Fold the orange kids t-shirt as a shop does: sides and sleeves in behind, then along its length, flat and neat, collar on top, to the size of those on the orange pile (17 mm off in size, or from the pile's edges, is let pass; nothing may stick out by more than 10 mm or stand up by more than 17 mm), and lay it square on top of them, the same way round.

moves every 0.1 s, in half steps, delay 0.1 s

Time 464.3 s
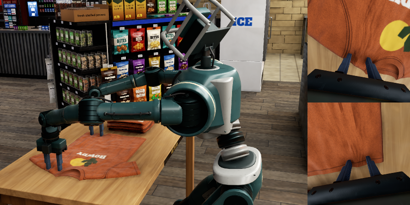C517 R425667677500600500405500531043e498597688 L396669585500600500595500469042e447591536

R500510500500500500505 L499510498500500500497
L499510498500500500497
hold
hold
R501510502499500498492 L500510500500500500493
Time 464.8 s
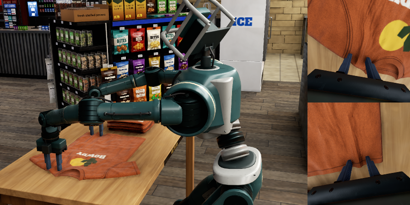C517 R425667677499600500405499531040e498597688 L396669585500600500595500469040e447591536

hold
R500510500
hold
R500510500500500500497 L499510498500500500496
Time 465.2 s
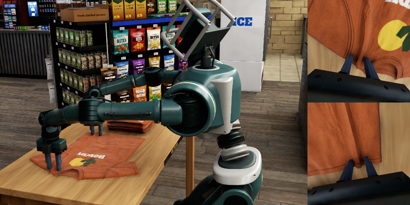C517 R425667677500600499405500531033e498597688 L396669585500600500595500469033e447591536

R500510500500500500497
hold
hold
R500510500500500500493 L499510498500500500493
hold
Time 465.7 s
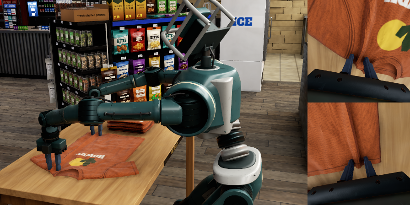C517 R425667677500600500405500531026e498597688 L396669585500600500595500469025e447591536

L500510500
hold
R501512502500500497496 L500510500500500500496
hold
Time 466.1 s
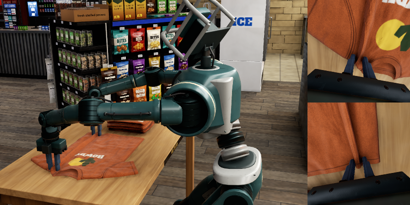C517 R425667677499600500405500531020e498597688 L396669585500600500595500470019e447591536

R503510500
R503510500500500500500
R500512500500500500492 L499510498499500498492
hold
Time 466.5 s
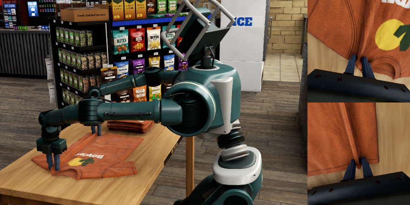C517 R425667677500600500405500531015e498597688 L396669585500600500595500470015e447591536

R503510500 L500510500
R503510500
R501512502499500498494 L500510500500502500494
R503510500499500498494 L500510500500502500494
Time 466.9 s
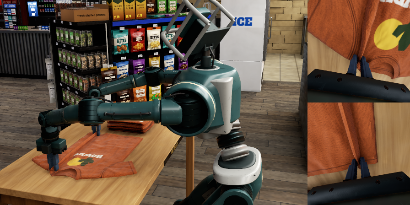C517 R425667678499600500405499531008e498597688 L396669585500600500595500469007e447591536

hold
hold
R502512499
R502512499500500497490 L502510499500500500490
hold
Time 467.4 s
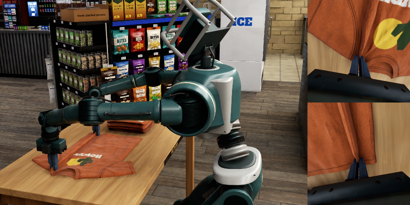C517 R425667678499600500405499531005e498597688 L396669585500600500595500469004e447591536

R503510500
L500510500499500498500
hold
hold
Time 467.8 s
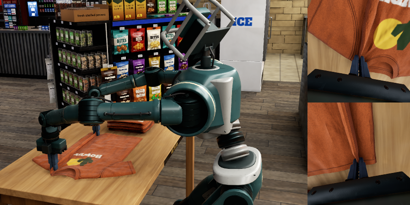C517 R425667677500600500405500531004e498597687 L396669585500600500595500469004e447591536

hold
R500508500500500500500 L500506500
R500502500 L500502500500500500500
R500494500 L499494498501500502500
R500486500500500503500 L499484498
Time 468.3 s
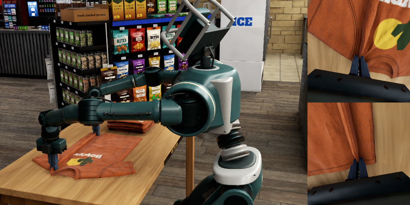C517 R425667678500600500405500531004e498597688 L396669585500600500595500469004e447591536

R498476501501500504500 L498476501501500504500
R497470502 L498470501
R497466502502500503500 L497466500501500504500
R498462501502500506500 L496462501
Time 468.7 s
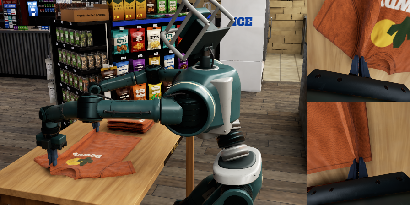C517 R424661678497600501405497531004e499595689 L395663585497600501595503469004e447588534

R497456502502500506500 L497456502502500506500
R497454502501500504500 L497452502502500506500
R496450501501500504500e506468505 L496450501502500506500
R494446502502500506500 L494448499502500506500
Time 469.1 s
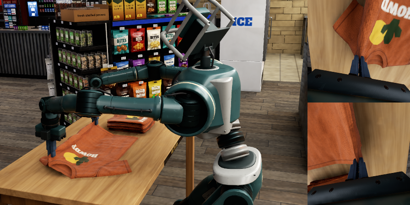C517 R424651678493600502405493531004e501591692 L394653586493600502595507469004e448582531

R494442502503500508500 L494444499503500508500
R495442504503500508500 L496442501503500508500
R495438504503500508500 L494436502502500506500
R494438502503500508500 L496436501500500507500
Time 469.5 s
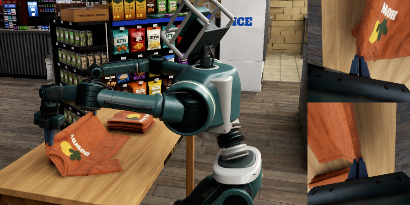C517 R423638679488599504406487531004e502584693 L393640586488599504594513469004e449575528

R494436502502500506500 L494436502502500509500
R494434502502500509500 L494436502503500508500
R494434502502500509500e507466500 L496434501503500508500
R494436502503500508500 L496434501502500509500
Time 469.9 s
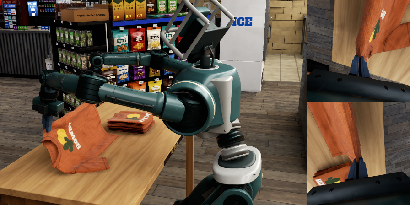C517 R421624679482598506407481530004e504578694 L392626586482598506593519470004e450569526

R494436502503500508500 L496436501502500509500e512466499
R495436504503500508500 L494436502503500508500
R495438504503500508500 L494438502503500508500
R494440502503500508500 L494440502503500508500
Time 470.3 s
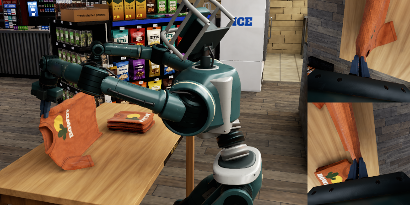C517 R420609680476597508408475530004e505571693 L391611587476597508592525470004e453562525

R494442502503500508500 L496442501500500507500
R494444502503500508500 L496444501500500507500
R496448501502500506500 L496448501503500508500
R497452502502500506500e503474490 L496452501502500506500
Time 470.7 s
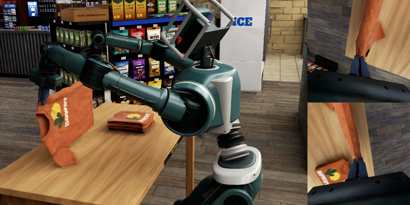C517 R419597680471595510409469529004e505566691 L390598587471595509591531470004e455557526

R497456502502500506500 L496456501502500506500
R495458504502500506500 L497460502502500506500
R496464501502500506500 L496464501
R497470500 L497468500501500504500
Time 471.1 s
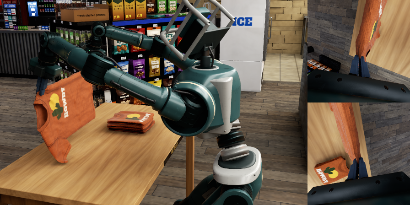C517 R418587680467594510411465529004e506561689 L389589587467594511589535471004e456554527

R497474502502502503500 L498474501
R498478501 L498478501500500503500
R498484501500500503500 L497484500500500503500
R498490501 L499488498
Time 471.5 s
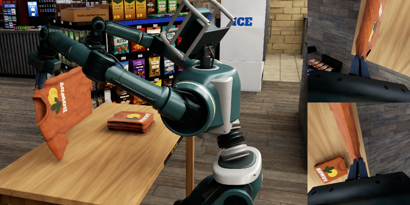C517 R418582680465593512412463529004e505559687 L388583587465593511588537471004e457552529

R500494500 L500494500501500502500
hold
hold
hold
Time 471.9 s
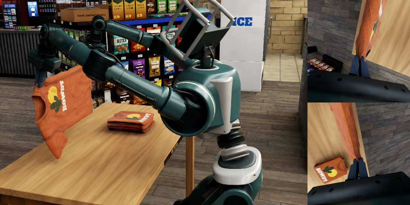C517 R418581680465593511412463529004e505559687 L388582587464593512588537471004e458551529

hold
hold
hold
hold
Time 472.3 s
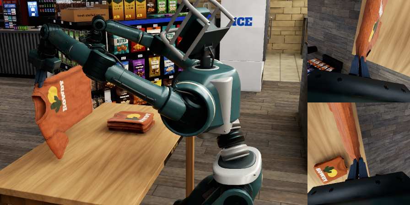C517 R418581680465593511412463529004e505559687 L388582587464593512588537471004e458551529

hold
hold
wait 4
R500502500e502492503 L500502500e500490497
Re503488508 Le500484493
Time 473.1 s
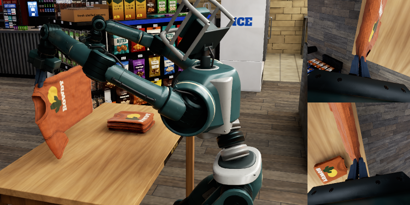C517 R418581680465593511412463529004e505559687 L388582587465593512588537471004e458551529

Re504486512 Le496482491
Re502484513 L499502498e494480489
Re504482515 Le493478488
Re504480515 Le493476488
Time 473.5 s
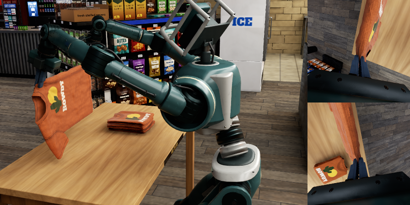C517 R418581680465593511412463529004e506555689 L388582587464593511588537471004e457547527

Re504478515 Le494474489
Re504478512 Le494474489
Re504480512 Le494476492
R500500500e503482510 L500498500e495478494
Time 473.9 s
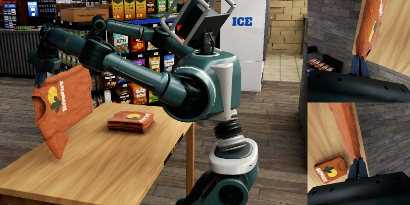C517 R418581680465593511412463529004e507551692 L388582587464593511588537471004e456542524

Re502484509 Le496482495
Re502488506 Le496488495
R500498500
L500498500
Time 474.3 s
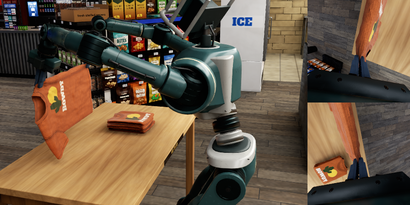C517 R418581680465593512412463529004e507547694 L388582587464593511588537471004e455538523

hold
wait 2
R500500500
hold
R498500501501498502500 L497498500
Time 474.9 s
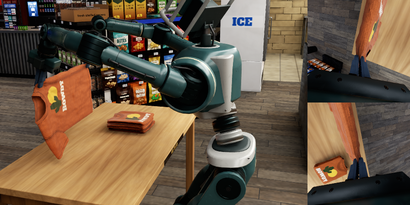C517 R418581680465593512412463529004e507547694 L388582587464593512588537471004e455538523

R494498502 L494498502
R488498504501500502500 L488498504501498502500
R484498505502500503500 L484498505501498504500
R479498506501500504500 L479498506501500504500
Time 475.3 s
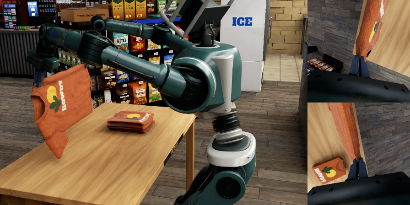C517 R416581681464592512412462528004e507547693 L386582588464592512588538472004e455538524

R475496506501500504500 L475498506501500504500
R470496507502500506500 L470498507502500506500
R469498508502500506500 L469496508502500506500
R470496510502500506500 L469494508502500506500
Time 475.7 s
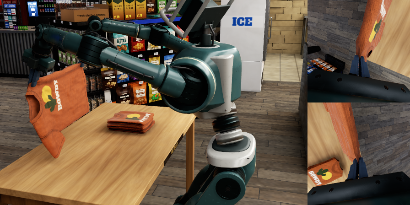C517 R410580682461591513413459528004e504548690 L381581589461591513587541472004e454539528

R470496510502500506500 L470496510502500506500
R470496507502500506500 L472496509502500506500
R473496508502500506500 L473496508502500506500
R478496507 L478496507501500504500
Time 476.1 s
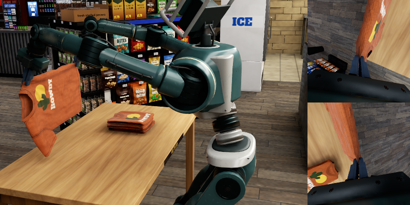C517 R404579684457589514415455527004e500549686 L374581591457589514585545473004e453541533

R484498505502500503500 L482496506
R488500501 L488498504500500503500
R494500502
R502502499 L503502498501500502500
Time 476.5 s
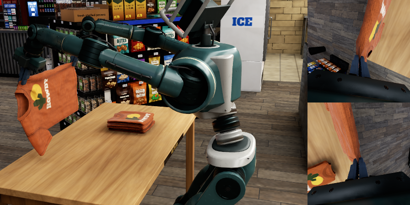C517 R400579685456588515416453527004e497549683 L371580593455588514584547473004e453543538

R511506494 L511506494
R518508494e518496524 L517508492
R522510493e520496527 L520510493
R527514492e522500529 L524514492
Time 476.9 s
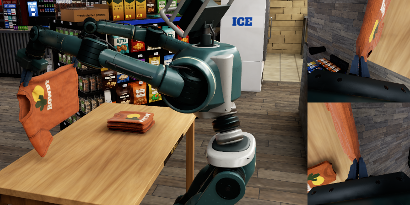C517 R403580684455588515416453527004e499549686 L373582591455588514584547473004e453542533

R528518491499500498500 L530518490499500498500
R532518489 L533520488
R536520488 L535520486
R540524487 L538524487
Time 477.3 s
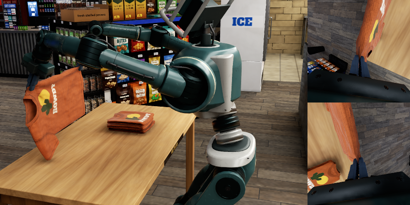C517 R410584682456588515416453527004e504550692 L380586589456589514584547473004e453541526

R542528486499500498500 L542526486500500497500
R544530485 L542530483e509494463
R545532483499500498500 L544532482
R550536483e529506526 L548534484
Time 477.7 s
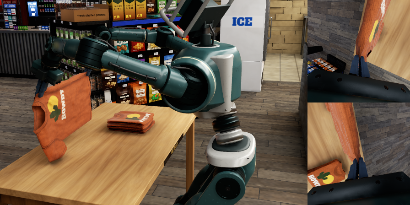C517 R419591679456589514416454527004e511552699 L389592586456589514585546473004e455540517

R550538483499500498500e531506524 L550536483499500498500
R551538481e530508523 L551540481
R554542482 L553544480
R554544482499500498500 L553544480
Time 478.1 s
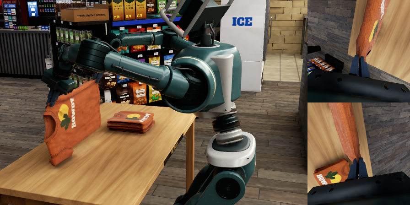C517 R430599675457589514415454527004e518554704 L400601582457589514585545473004e457540509

R554548482 L553548480
R554550479 L553550480499500498500
R556552481499500498500 L553552480
R556550481 L554552479
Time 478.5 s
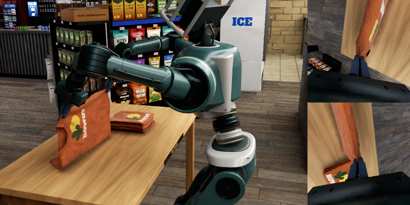C517 R442610670457589514415455527004e524558709 L412611578457589514585545472004e458543502

R556552481 L556552481
R556554481500498497500 L553554480500500497500e504514485
R554554482 L553554480
R554552482499500498500e515514506 L553552480499500498500
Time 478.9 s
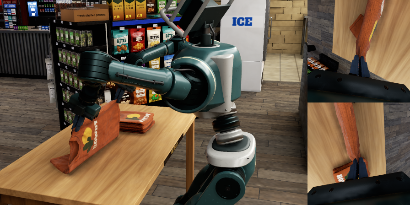C517 R454622666458590514414456527004e529563712 L424623573458590514585544473004e459546497

R552552483 L551554481e496536485
R551552481499500498500 L550554483499500498500e495546484
R550554483499500496500 L548554481498500497500e496542488
R548552484 L547552482e497534492
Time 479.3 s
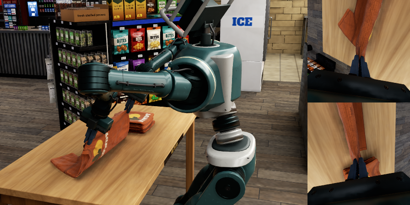C517 R466634662459590513414457528004e532566713 L436635569459590513586543472004e459554494

R546550485499500498500 L545550483500500497500e500540490
R545548483499500498500 L544548485e502548486
R544546485499500498500 L542548486499500498500e500546493
R540544487499500498500 L539546485e499538498
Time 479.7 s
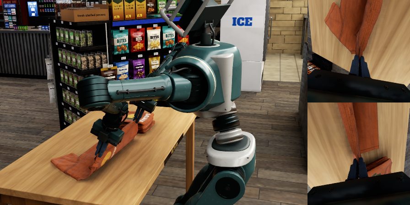C517 R476645659460591513413458528004e533572714 L446646566461591513587541472004e459563491

R539544488 L538544487
R536540488 L534540489e506546491
R534538489 L532538489
R528536491 L529536488
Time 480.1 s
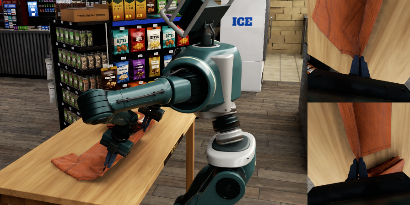C517 R483654656461591512413459528004e534578714 L453655563461591513587541472004e459572490

R527532492 L527534492
R524528492 L525530494e506532498
R524524492 L524524492e511534492
R522518493 L521518492e510526493
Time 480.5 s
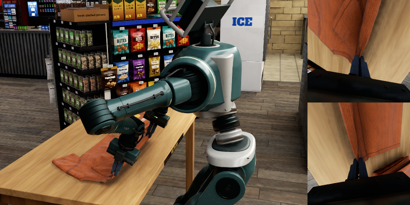C517 R490662654461591513413459528004e534583713 L460663561461591512587541472004e460580490

R520514493499500498500 L520514493
R518510494 L518510494
R515508496 L514508495
L506504498
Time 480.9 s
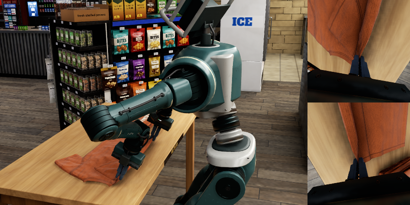C517 R494665653461591512413459528004e535586713 L464666560461591512587541472004e462584489

hold
R500500500
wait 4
R500500500500500500526 L500500500500500500526
hold
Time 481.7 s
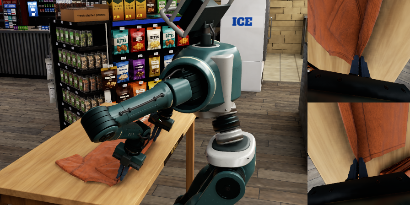C517 R494665653461591512413459528004e535587713 L465666560461591512587541472004e462585489

hold
hold
hold
hold
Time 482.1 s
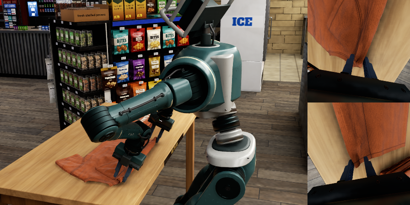C517 R494665653461591512413459528030e535587713 L465666559461591512587541472030e462585489

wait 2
R506500498499500496500 L506500498499500496500
R510502497498500491500 L510500497498500491500
R514502495497500490500 L514500495496500488500
R516502495495500486500 L516502495495500486500
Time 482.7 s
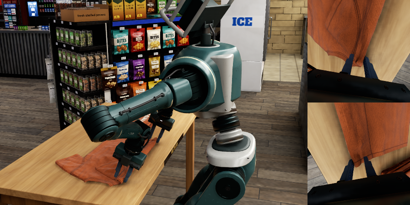C517 R496665652464593512412463528030e535586713 L466666559464593512588538471030e462584488

R516500495495500486500 L515502496496500488500
R512500496497500490500 L512500496497500490500
L508500497
hold
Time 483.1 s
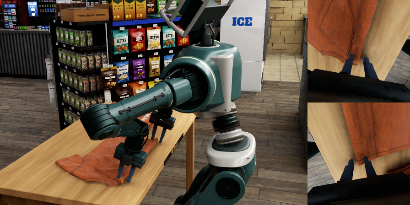C517 R499665651473596508409472529030e535585713 L469666558473596509591529470030e461583489

hold
hold
R500496500 L500492500499500498500
R501488502499500498500 L500484500498500497500
